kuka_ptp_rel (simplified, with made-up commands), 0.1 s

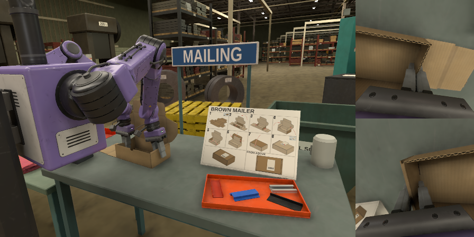R joints 116 -12 29 85 -32 -59 77, 475 -56 42, 1 -26 -97, -2 97 -26, 20. L joints 119 16 24 102 -47 -40 62, 472 169 34, 1 0 -100, -1 100 0, 6. Torso joints 833. Base. Camera -247 -694 476, 78 57 -27, 58 -81 -4

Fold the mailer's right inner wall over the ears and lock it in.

R: PTP_REL {A1 -0.31, A2 -0.11, A3 -0.14, A4 -0.24, A5 -0.08, A6 0.12, A7 -0.02}
R: GRIP(16.3)
L: GRIP(0.0)
